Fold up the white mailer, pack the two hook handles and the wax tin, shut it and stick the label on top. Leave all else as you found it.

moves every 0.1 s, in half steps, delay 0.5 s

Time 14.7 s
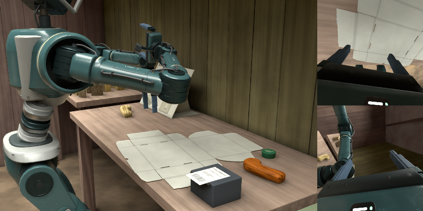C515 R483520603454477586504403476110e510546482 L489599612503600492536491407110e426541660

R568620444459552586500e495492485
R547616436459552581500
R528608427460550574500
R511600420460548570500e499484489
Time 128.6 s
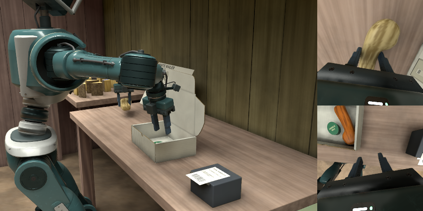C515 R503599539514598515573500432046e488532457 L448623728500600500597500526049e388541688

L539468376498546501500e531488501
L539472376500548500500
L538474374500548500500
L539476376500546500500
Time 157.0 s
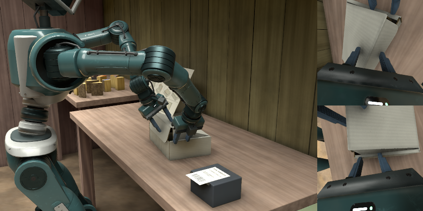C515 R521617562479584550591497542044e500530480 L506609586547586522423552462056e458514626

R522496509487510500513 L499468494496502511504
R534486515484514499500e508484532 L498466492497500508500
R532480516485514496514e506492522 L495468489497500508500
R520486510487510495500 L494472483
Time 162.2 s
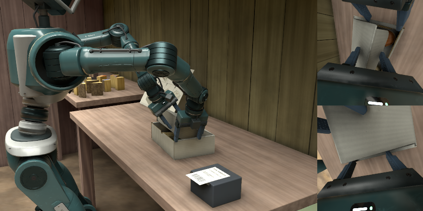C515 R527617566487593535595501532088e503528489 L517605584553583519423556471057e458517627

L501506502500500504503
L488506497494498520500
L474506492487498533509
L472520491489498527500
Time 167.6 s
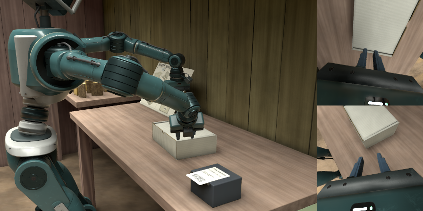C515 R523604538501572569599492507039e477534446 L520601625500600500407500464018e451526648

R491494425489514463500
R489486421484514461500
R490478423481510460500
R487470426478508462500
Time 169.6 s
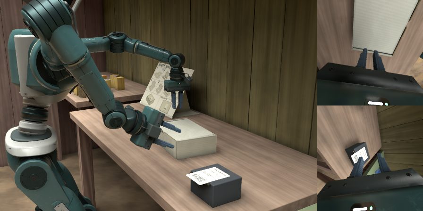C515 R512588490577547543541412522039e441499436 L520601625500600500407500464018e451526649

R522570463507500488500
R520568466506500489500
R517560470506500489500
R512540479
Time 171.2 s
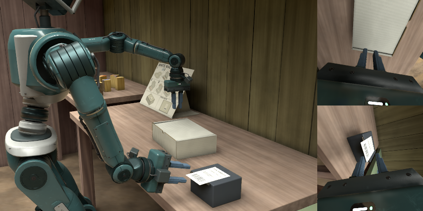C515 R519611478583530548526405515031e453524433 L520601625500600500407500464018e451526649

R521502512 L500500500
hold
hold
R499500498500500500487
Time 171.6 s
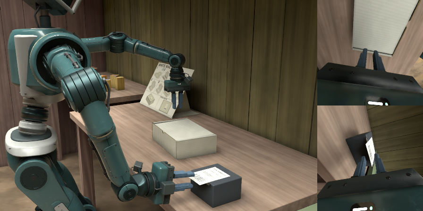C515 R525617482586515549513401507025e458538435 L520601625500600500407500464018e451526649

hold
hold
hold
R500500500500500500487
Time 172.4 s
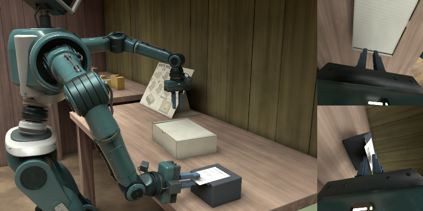C515 R528618484586514549513401507012e459541435 L520601625500600500407500464018e451526649

hold
R498492501
R495478498
R489456494
R483440492500502500500
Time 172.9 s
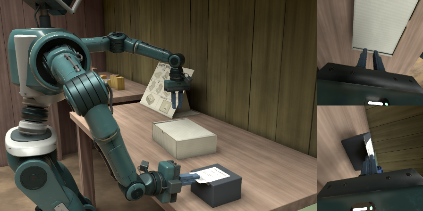C515 R528617484586514549512401507000e459540435 L519601625500600500407500464018e451526649

R486422513
R493416541500504500500
R496426577500506500500
R497446605502506499500
R495466622502506499500
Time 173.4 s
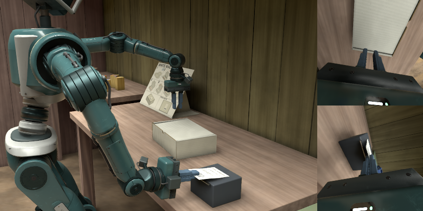C515 R527613483586514549513401507000e458536434 L520601625500600500407500464018e451526649

R495478626500506500500
R493484627500506500500
R492488628499506498500
R491492630499506498500
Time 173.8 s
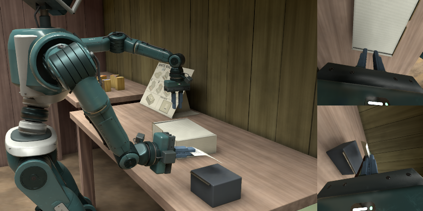C515 R525596492588515546513401507000e453525433 L520601625500600500407500464018e451526649

R492494630498504501500e564612580
R492496628498502501500e562600595
R490498629e555594609
R490502629e546586617
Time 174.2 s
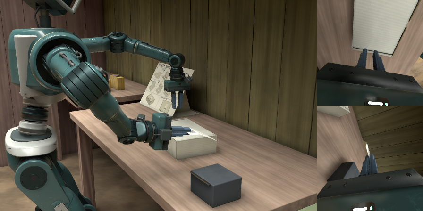C515 R525590515590514542513401505000e460538436 L520601625500600500407500464018e451526649

R489506631e537576626
R488514629e524564630
R486526626e510554626
R485550604e496546604
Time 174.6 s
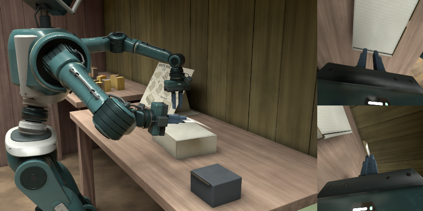C515 R523588546591514538513401505000e474562452 L520601625500600500407500464018e451526649

R486568579e484538578
R493554545e485524544
R496526520
hold
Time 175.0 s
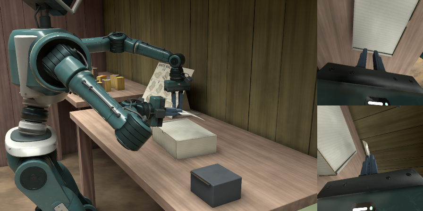C515 R521590574592514538513401506000e482579478 L520601625500600500407500464018e451526649

R498502501
hold
hold
R503518501497498508500
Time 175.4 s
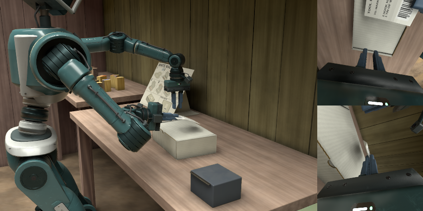C515 R519601591592514538513401506000e480587496 L520601625500600500407500464018e451526649

R503536501495498513500 L502502495
R501538502494498511500 L518508467494498496500
R498532501497500508500 L536514435489496494500
R499526498498500505500 L544516420488496493500
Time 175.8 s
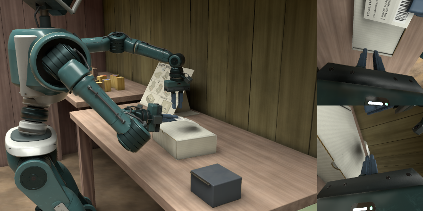C515 R518602592591514538513401506000e480587497 L520601625500600500407500464018e451526649

R499524498 L543518418488496493500e527524439
R500516500499500503500 L537522428490498493500
L530526437495500494500
L522534452496500495500
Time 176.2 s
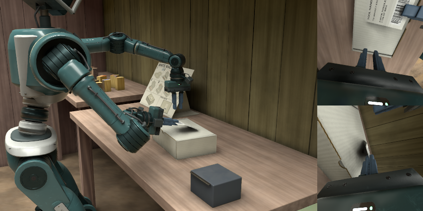C515 R519608592590521539520402509000e479588497 L521602622501600498407500464018e452527647

L516536468
L508536485
L502532495
L500528500
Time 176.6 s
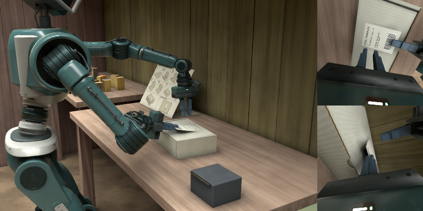C515 R518612592589524538522403509000e478589497 L530605606506599490408501461018e458533634

L500522500
L500514500
hold
hold
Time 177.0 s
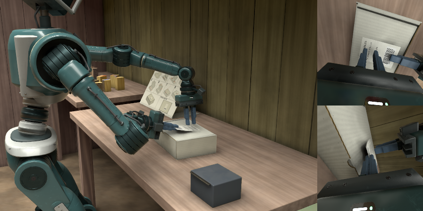C515 R518612592589525538523403510000e478589497 L533613598507599488408502461018e459540625

hold
R491494495502500499510 L501510502
R481490491502500499511 L501512502
R467494487 L504512503500500500500
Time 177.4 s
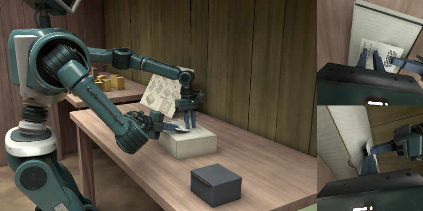C515 R518613592589525538523403510000e478589497 L533616598507599488408502461018e459542624

R468498480500500500505e495500485 L501510502500500504500
R481498460498500501500 L500510500498500505500
R498494435497500504509 L498512501498500505500
R519492414496500506500 L501512502502500499500
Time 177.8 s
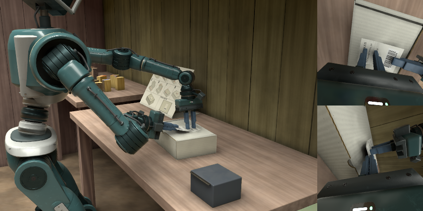C515 R518613592589525538523403510001e478589497 L533617598507599488408502461018e459543623

R536486403495500509513 L498510501503500492500
R547482403494500511500e511434402 L498498501
R555478406495500513516e512422408 L494486501
R560476408495500513500 L489480494
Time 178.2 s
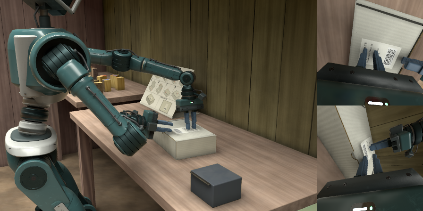C515 R512611587589525538523403510016e477589492 L533617598505599487408500461018e460544620

R555476415495500513500 L478482491e496470533
R534484446495500509500 L465488486
R511494481 L454496482
L449500480
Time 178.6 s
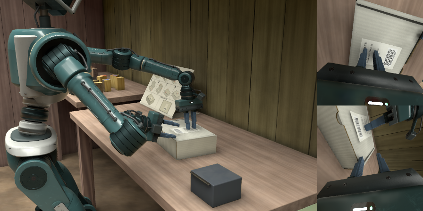C515 R518608567587532538529405513037e478579472 L533617598509599488408503461018e459542624

L451502481499500503500
L469510486498500505500
L489516494497500508500
L499520498497500508500
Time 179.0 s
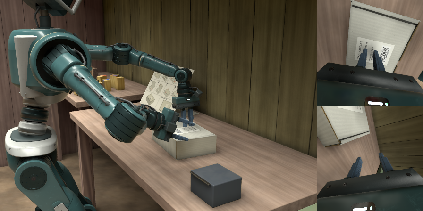C515 R529604550584541537537409516050e478564457 L529613596509599488408503461018e458537631

L502520499498500505500
L500514500501500497500
L500508500505500487500e498486510
L498508501505500487500e500484509
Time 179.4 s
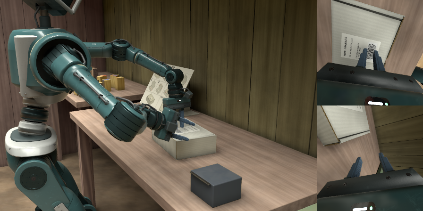C515 R529603550584541536537409516050e478564457 L520614592508599488408502461018e457534637

L498506501505500491500
hold
hold
hold
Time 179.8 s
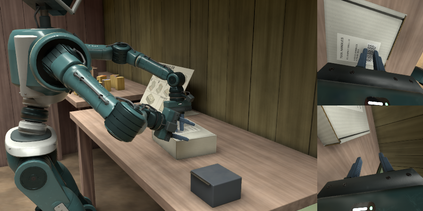C515 R529603550584541536537409516050e478564457 L520617592504599486408498461018e457537636

L499510503
L499512503
hold
hold
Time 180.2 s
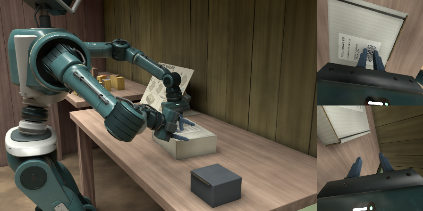C515 R529604550584541536537409516050e478564457 L519617592512599490408507461018e457534637

L499490503499502503500
L499466503498500505506
L499448507498498505500
L496446515501496506520
L497450526503494505500
L496452533504490505519e492464515
L494452538504490505500e489462519
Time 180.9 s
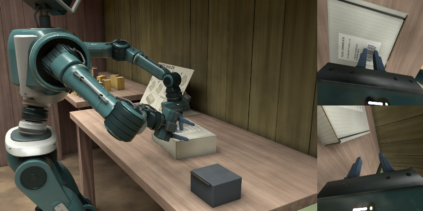C515 R529604550584541536537409516050e478564457 L519617592511599489408506461018e456534638

L492454539504490505519e489468519
L492454539504490505500e490468516
L491456537505490506519
L493456537504490505500
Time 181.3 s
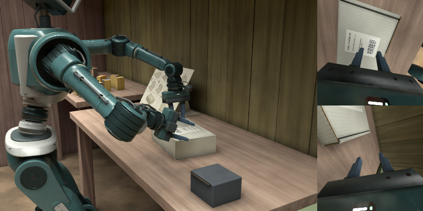C515 R529603550584541536537409516050e478564457 L519607594507599489409502459037e455529640

L495464531504490505500
L497474521
L499486512501496502500
hold
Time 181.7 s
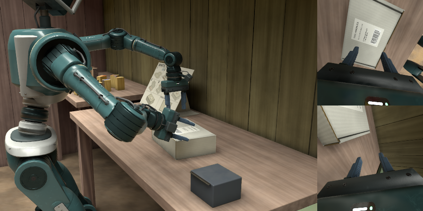C515 R529604550584541536537409516050e478564457 L518597602505600493412501452065e453521644

hold
L500500500
hold
hold
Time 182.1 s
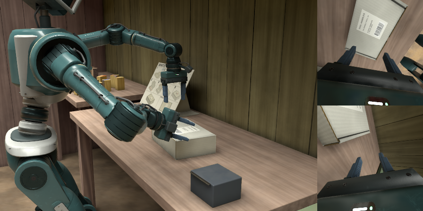C515 R529603550584541536537409516050e478564457 L516588610502600497416500446080e451517647

hold
hold
hold
hold
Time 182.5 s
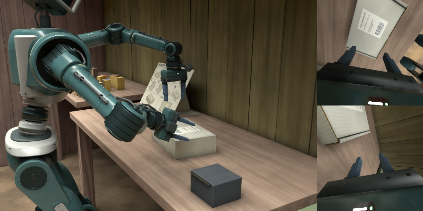C515 R529603550584541536537409516050e478564457 L516587611501600497416499445080e451516647

hold
hold
hold
hold
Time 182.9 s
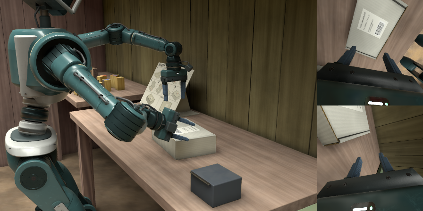C515 R529603550584541536537409516050e478564457 L516587611501600497416499445080e451516647

done
